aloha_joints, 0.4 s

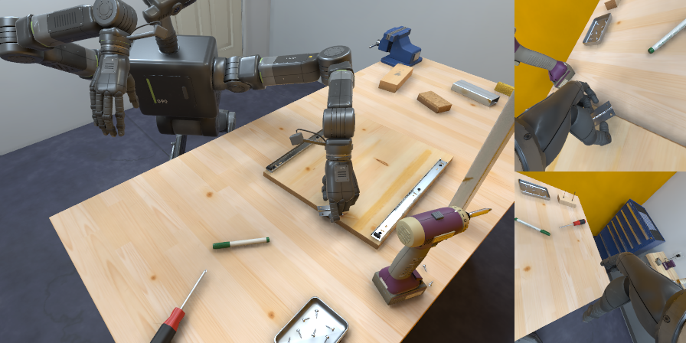R joints 140 16 -82 93 -90 98 -103, 486 12 231, 0 0 -100, 100 0 0, 96, tips 15 -12 123, 21 106 124, 4 106 125, -13 107 122, -28 104 102. L joints -24 109 37 86 95 -59 20, 551 508 25, -11 -2 -99, -98 -17 11, 26, tips 16 -19 108, 16 -75 109, 6 -44 74, -10 -40 66, -21 -39 60. Torso joints 136. Camera 1147 364 674, -74 -5 -67, -7 100 1
[-0.419, 1.904, 0.646, 1.507, 1.655, -1.035, 0.355, 0.27, 0.016, -0.019, 0.108, 0.016, -0.075, 0.109, 0.006, -0.044, 0.074, -0.010, -0.040, 0.066, -0.021, -0.039, 0.060, 2.448, 0.274, -1.434, 1.617, -1.573, 1.705, -1.800, 1.00, 0.015, -0.012, 0.123, 0.021, 0.106, 0.124, 0.004, 0.106, 0.125, -0.013, 0.107, 0.122, -0.028, 0.104, 0.102, 0.136]

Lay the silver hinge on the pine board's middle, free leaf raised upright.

[-0.518, 2.054, 0.663, 1.349, 1.850, -1.172, 0.264, 0.40, 0.014, -0.011, 0.114, 0.015, -0.083, 0.115, 0.006, -0.044, 0.074, -0.010, -0.040, 0.066, -0.021, -0.039, 0.060, 2.448, 0.273, -1.434, 1.617, -1.572, 1.706, -1.799, 1.00, 0.015, -0.012, 0.123, 0.021, 0.106, 0.124, 0.004, 0.106, 0.125, -0.013, 0.107, 0.122, -0.028, 0.104, 0.102, 0.136]
